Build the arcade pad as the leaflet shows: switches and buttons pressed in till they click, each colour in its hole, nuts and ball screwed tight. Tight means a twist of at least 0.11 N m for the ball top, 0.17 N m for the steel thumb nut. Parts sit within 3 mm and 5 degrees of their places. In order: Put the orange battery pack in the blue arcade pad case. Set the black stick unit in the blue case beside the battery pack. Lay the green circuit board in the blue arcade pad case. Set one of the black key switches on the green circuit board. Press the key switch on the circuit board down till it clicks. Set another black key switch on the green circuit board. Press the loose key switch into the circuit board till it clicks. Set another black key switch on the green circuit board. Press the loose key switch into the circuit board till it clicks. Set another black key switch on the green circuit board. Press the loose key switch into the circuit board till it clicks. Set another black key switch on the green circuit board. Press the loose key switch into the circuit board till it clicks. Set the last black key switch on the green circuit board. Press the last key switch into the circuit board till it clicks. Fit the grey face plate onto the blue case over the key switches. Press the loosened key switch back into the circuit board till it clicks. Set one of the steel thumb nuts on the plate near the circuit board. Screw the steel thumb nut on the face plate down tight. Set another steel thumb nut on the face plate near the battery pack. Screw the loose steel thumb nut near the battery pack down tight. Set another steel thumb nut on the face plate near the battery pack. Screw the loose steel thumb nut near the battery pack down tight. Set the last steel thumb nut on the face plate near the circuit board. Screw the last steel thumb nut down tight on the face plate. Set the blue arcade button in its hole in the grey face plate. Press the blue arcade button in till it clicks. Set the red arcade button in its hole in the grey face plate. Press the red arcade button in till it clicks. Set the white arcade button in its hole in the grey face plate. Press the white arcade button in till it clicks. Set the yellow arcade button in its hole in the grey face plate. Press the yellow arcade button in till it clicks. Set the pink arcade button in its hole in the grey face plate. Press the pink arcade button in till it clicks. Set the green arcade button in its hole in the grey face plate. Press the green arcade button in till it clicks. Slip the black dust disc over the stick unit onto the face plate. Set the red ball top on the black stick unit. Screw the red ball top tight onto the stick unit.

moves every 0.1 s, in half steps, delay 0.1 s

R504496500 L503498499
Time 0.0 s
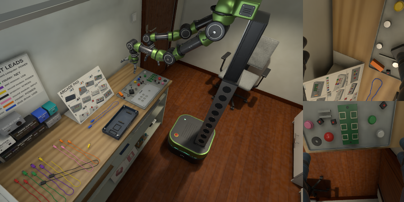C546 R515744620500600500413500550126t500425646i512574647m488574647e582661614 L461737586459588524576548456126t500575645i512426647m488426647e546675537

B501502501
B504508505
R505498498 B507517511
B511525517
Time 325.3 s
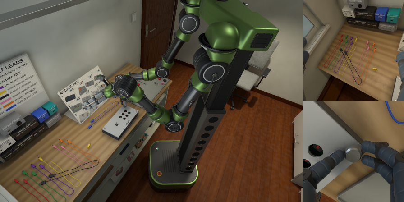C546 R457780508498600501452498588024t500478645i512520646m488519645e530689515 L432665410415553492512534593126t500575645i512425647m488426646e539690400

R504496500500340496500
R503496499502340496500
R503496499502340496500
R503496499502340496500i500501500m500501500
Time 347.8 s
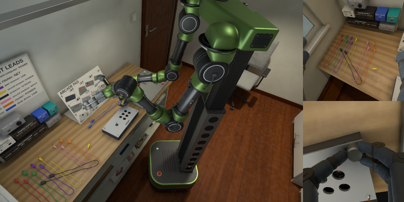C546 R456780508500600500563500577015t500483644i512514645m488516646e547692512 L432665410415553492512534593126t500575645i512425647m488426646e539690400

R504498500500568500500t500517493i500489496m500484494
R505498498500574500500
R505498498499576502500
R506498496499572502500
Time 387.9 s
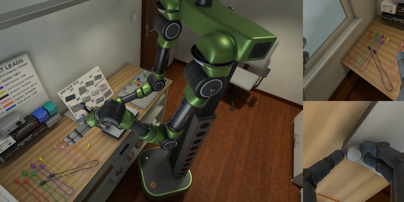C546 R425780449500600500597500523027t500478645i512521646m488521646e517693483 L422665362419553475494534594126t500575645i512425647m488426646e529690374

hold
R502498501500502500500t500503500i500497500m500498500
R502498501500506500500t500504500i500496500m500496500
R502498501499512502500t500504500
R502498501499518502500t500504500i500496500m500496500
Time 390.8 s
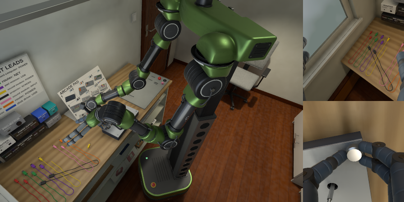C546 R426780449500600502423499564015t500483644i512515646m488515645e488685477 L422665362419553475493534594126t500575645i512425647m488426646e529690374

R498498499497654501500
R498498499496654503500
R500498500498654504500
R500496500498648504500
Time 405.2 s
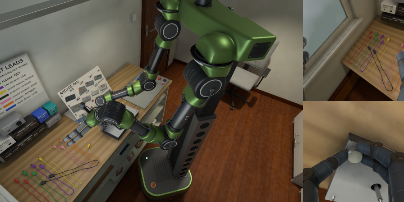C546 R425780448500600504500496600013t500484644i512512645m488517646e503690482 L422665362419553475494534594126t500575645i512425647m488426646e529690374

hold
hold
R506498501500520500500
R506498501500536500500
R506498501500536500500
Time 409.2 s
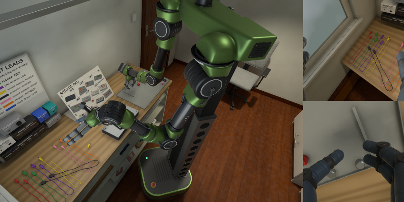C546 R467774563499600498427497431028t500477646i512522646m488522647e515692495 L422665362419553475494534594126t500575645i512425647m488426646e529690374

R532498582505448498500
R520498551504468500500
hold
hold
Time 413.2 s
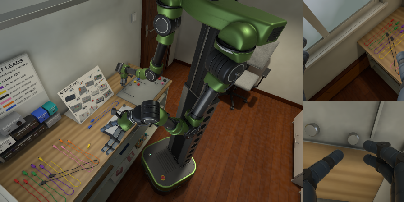C546 R452777572500600500473500404029t500476646i512522647m488522647e514692507 L457665353427553456470534589126t500575645i512425647m488426646e557690391

R504576500
R504564502
R504540500
hold
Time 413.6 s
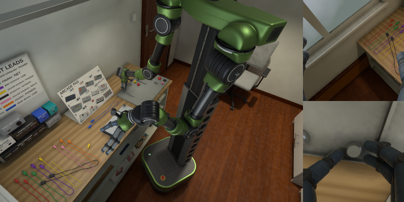C546 R452789572500600499474499403029t500476646i512523647m488522647e509691511 L457665353427553456470534589126t500575645i512425647m488426646e557690391

hold
R503500499
hold
hold
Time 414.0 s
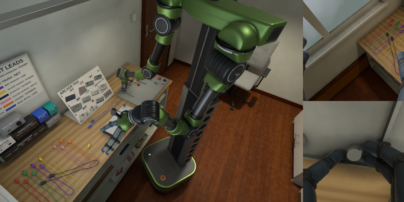C546 R452790572500600500474500403029t500476646i512523647m488522647e508690511 L457665353427553456470534589126t500575645i512425647m488426646e557690391

Rt500505500i500496500m500496500
Rt500506500i500495500m500495500
Ri500495500m500495500
Rt500506500i500495500m500495500
Rt500506500i500495500m500495500
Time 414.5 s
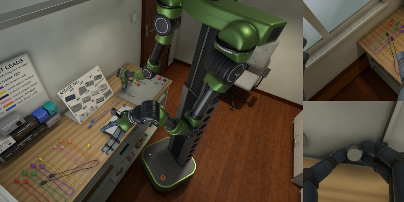C546 R452790572500600500474500403021t500481646i512519647m488518647e508690511 L457665353427553456470534589126t500575645i512425647m488426646e557690391

Rt500502500i500499500m500499500
Rt500505497i500497498m500496498
Rt500509496i500494497m500493497
R501498498t500512495i500491497m500491497
R498482490500494500500t500511496m500492497
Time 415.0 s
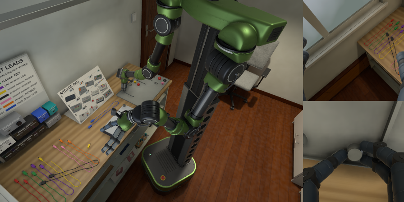C546 R452790572500600500474500403017t500483645i512517646m488516647e508690511 L457665353428553456470534589126t500575645i512425647m488426646e557690391

R494468475500486500500
R485460442500468500500m500492497
R476462407500450500500
R468466376500434500500
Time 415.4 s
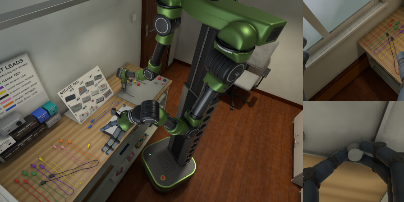C546 R451787569500600500480500402016t500483645i512517646m488516646e511691508 L457665353428553456470534589126t500575645i512425647m488426646e557690391

R462468360499424502500
R464468352499420502500
R465468349499418502500
R471468347499420502500
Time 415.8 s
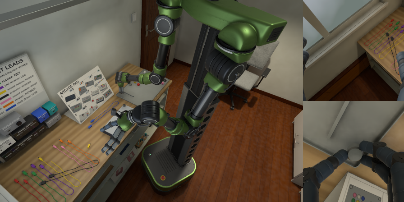C546 R446782548500600500518500402016t500483645i512517647m488516646e522693500 L457665353428553456470534589126t500575645i512425647m488426646e557690391

R474470344499422502500
R481470343499424502500
R486472343497426501500
R493472342497428501500
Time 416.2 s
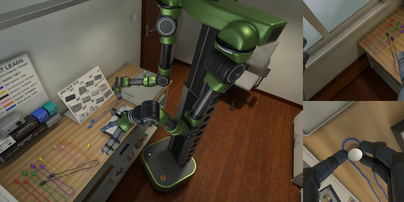C546 R441777524500600501557501418016t500483645i512517647m488516646e532693498 L457665353428553456470534589126t500575645i512425647m488426646e557690391

R496474341497430501500
R500474341497430501500
R505474341497430501500
R511472341498428499500
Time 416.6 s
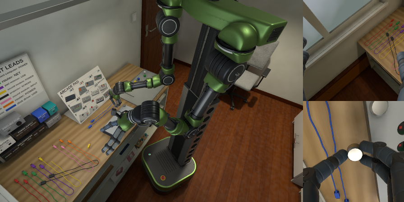C546 R440773499500600501584501446016t500483645i512517647m488516646e537692500 L457665353428553456470534589126t500575645i512425647m488426646e557690391

R515472341498426499500
R522470342498424499500
R528470343496422500500
R533470345496420500500
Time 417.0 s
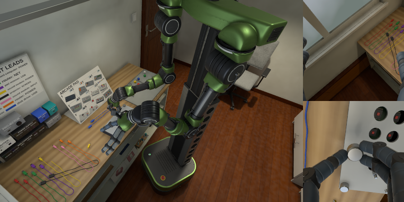C546 R442769475500600501598501483016t500483645i512517647m488516646e537692504 L457665353428553456470534589126t500575645i512425647m488426646e557690391

R538470345498420499500
R541474349498420499500
R540482355498424499500
R534510381496436498500
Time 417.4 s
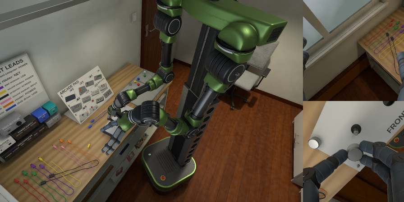C546 R448764450499600501597500525016t500483645i512517647m488516646e534692505 L457665353428553456470534589126t500575645i512425647m488426646e557690391

R526538413498452499500
R518556449498472499500
R508556473
R504540491
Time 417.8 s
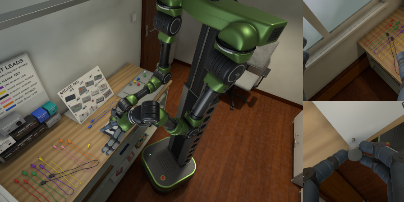C546 R452768435499600501585500553016t500483645i512517647m488516646e529693502 L457665352428553456470534589126t500575645i512425647m488426646e557690391

hold
hold
R502502501
hold
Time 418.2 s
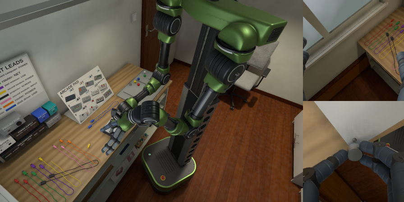C546 R453773433500600500584500555016t500483645i512517647m488516646e527693501 L457665353427553456470534589126t500575645i512425647m488426646e557690391

Rt500509497i500491497
R501500503
R497506505501500498500
R496514509504500495500
R493520510
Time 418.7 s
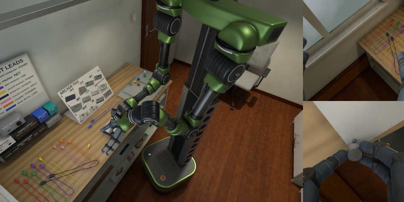C546 R452774434500600500584500554016t500483645i512517646m488516646e527693500 L457665352427553456470534589126t500575645i512425647m488426646e557690391

R494520508506500496500
R495518506
R498514504
R501514503
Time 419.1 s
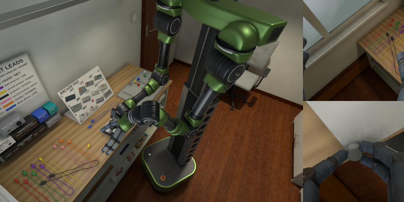C546 R451777435502600503584497554016t500483645i512517646m488516646e525693499 L457665352427553456470534589126t500575645i512425647m488426646e557690391

R502514501
R502510501
R502506501
hold
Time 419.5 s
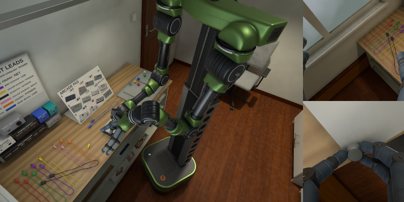C546 R451779435502600503584496554016t500483645i512517646m488516646e524693498 L457665352427553456470534589126t500575645i512425647m488426646e557690391

hold
R501502503500524500500
R501500503500550500500
R500500504500582500500
R500500504500606500500
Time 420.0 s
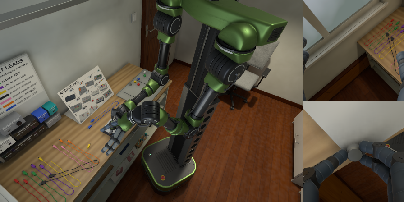C546 R451779435503600503589496546016t500483645i512517646m488516646e524693497 L457665352427553456470534589126t500575645i512425647m488426646e557690391

R500500504500626500500
R500500504499640502500
R500500504501650503500
R502500505501654503500
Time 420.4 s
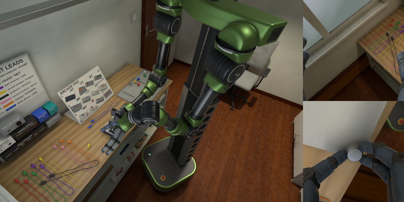C546 R451779435505600500599495486016t500483645i512516646m488515646e520693493 L457665352427553456470534589126t500575645i512425647m488426646e557690391

R502500505502656501500
R503500504502656501500
R503500504501656498500
R505500503501656498500
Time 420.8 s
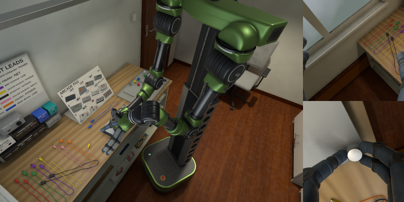C546 R451779436503600496556495417016t500483645i512516646m488515646e513691484 L457665352427553456470534589126t500575645i512425647m488426646e557690391

R505500503501656498500
R506500501501656498500
R504500500499656497500
R504500500499654497500
